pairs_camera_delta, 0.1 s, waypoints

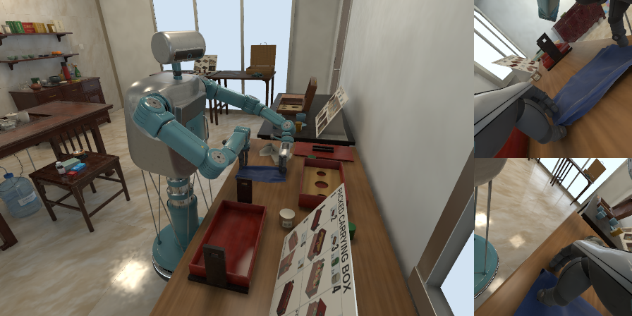R 29 38 1296, -2 95 32, 22 -30 93, 50, tips 15 14 124, 21 79 125, 4 79 125. L 231 57 1248, -1 95 32, 22 -31 93, 30, tips 15 -24 125, 21 -70 126, 4 -69 125. Base. Camera 664, -3 -88 -47

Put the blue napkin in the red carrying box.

R: position x=+5 y=-9 z=-5 rotation rx=+0.4 ry=+0.1 rz=-0.1 grip=+1 thumb thumb_x=+0 thumb_y=+0 thumb_z=+0 index index_x=+0 index_y=+1 index_z=+0 middle middle_x=+0 middle_y=+0 middle_z=+0 | L: position x=+0 y=-6 z=-1 thumb thumb_x=+0 thumb_y=+0 thumb_z=-1 index index_x=+0 index_y=+0 index_z=+0 middle middle_x=+0 middle_y=+0 middle_z=+0 | base forward=+0 left=+0 turn_left=+0.0
